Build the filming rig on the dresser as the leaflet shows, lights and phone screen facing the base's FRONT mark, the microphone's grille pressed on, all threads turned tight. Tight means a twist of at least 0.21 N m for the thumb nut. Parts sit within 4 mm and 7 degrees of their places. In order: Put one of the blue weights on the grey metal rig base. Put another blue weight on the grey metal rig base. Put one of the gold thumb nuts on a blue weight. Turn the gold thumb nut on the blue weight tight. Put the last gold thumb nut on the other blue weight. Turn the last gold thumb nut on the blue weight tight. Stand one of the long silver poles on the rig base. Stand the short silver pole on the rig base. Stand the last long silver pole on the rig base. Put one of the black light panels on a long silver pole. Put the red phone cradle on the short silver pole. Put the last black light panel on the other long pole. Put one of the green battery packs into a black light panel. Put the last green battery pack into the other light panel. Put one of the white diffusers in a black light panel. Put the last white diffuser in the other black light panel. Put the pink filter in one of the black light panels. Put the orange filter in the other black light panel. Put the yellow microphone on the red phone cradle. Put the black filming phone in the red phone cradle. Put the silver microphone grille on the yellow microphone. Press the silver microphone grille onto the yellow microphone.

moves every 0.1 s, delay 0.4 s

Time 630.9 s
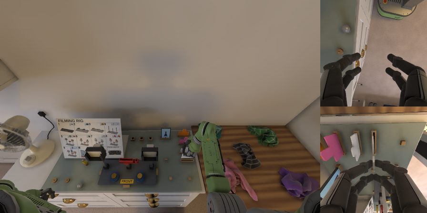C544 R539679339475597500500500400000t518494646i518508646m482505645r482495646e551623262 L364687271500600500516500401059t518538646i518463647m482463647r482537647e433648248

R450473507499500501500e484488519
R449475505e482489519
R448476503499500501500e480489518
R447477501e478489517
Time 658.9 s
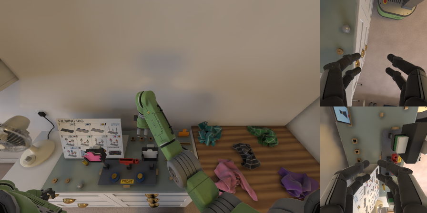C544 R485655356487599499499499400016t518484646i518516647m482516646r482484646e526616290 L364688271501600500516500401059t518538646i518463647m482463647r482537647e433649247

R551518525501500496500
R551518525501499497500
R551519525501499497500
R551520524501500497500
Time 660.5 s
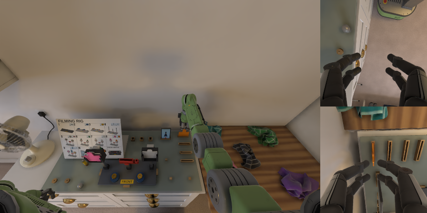C544 R545685386500600499500499400016t518484646i518516647m482516646r482484646e548613309 L364688270501600500516500401059t518538646i518463647m482463647r482537647e433649247

R499522499
R499520499
R500511499
hold
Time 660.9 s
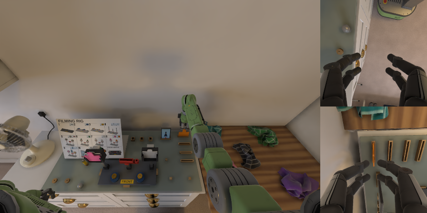C544 R544688386500600500500500400016t518484646i518516647m482516646r482484646e547613310 L364688270501600500516500401059t518538646i518463647m482463647r482537647e433649247

hold
Rt500502500i500497500m500498500r500502500
Rt500504500i500495500m500496500r500505500
Ri500495500
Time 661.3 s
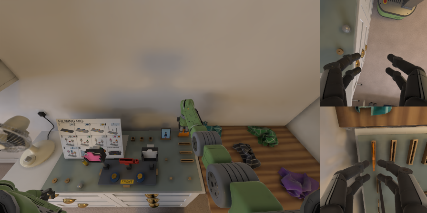C544 R544695386500600500500500400016t518484646i518516647m482516646r482484646e547613311 L364688270501600500516500401059t518538646i518463647m482463647r482537647e433649247

Rt500504500i500495500m500496500r500505500
Rt500504500i500495500m500496500r500505500
Rt500504500i500495500m500496500r500505500
Rt500504500i500495500m500496500r500505500
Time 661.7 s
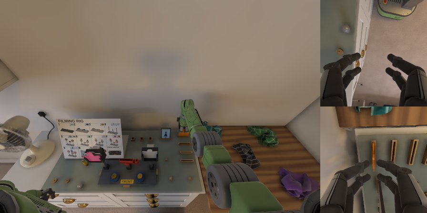C544 R544695386500600500500500400010t518487646i518513647m482513646r482487647e547613311 L364688270501600500516500401059t518538646i518463647m482463647r482537647e433649247

Rt500499500i500499500m500496500r500504500
Rm500496500
Rt500508496i500486493m500489494r500511494
Rt500518492i500476487m500478488r500523487
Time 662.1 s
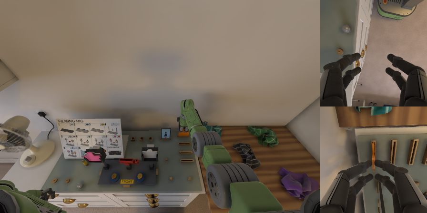C544 R544695386500600500500500400001t518491647i518508647m482509646r482493647e547613311 L364688270501600500516500401059t518538646i518463647m482463647r482537647e433649247

Rt500523488i500468480m500471481r500531480
R501497498
R502487498r500529481
R503476498
R503471498
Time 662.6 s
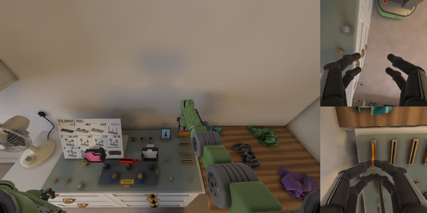C544 R544695386500600500500500400000t518492646i518506646m482506646r482496646e547613311 L364688270501600500516500401059t518538646i518463647m482463647r482537647e433649247

R501472498
R501482499
hold
hold
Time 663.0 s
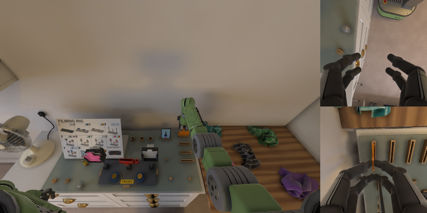C544 R544688386500600501500501400000t518492646i518506646m482506645r482496646e548614308 L364688270501600500516500401059t518538646i518463647m482463647r482537647e433649247

hold
hold
hold
R500499498
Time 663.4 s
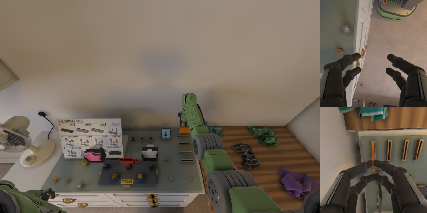C544 R545682386500600500500500400000t518492646i518506646m482506645r482496646e548613309 L364688270501600500516500401059t518538646i518463647m482463647r482537647e433649247

hold
hold
hold
B497501500
B488503500
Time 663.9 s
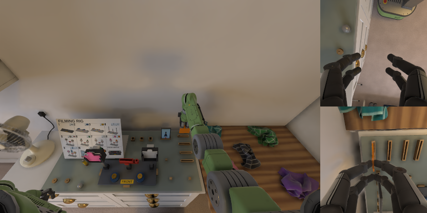C544 R544682386500600500500500400000t518492646i518506646m482506645r482496646e548613308 L364688270501600500516500401059t518538646i518463647m482463647r482537647e433649247

B476506500
B463509501
B453512501
B445514502
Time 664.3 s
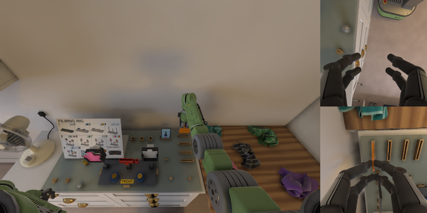C545 R544683384500600500500500400000t518492646i518506646m482506645r482496646e547613307 L363688269500600499516499401059t518538646i518463647m482463647r482537647e433649246

B440515502
B439515501
B442514501
B447513501
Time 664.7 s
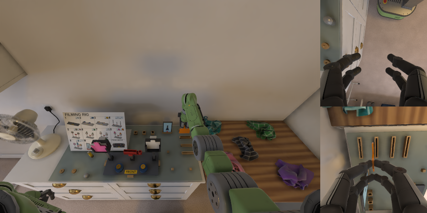C544 R544682385500600500500500400000t518492646i518506646m482506645r482496646e547614306 L364688269500600500516500401059t518538646i518463647m482463647r482537647e433649246

B454512501
R502501501 B463510501
B474506501
B487503500
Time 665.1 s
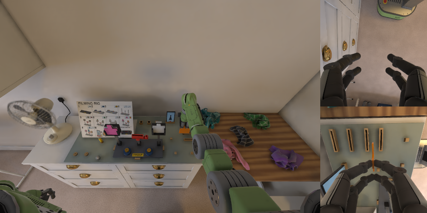C544 R545682387500600501500501400000t518492646i518506646m482506645r482496646e548613310 L364688271501600500516500401059t518538646i518463647m482463647r482537647e434649249

hold
R503503504499500500500
hold
hold
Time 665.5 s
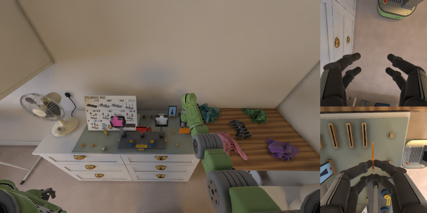C544 R545682387500600501500501400000t518492646i518506646m482506645r482496646e548614311 L364688272501600501516501401059t518538646i518463647m482463647r482537647e434649250

hold
hold
hold
hold
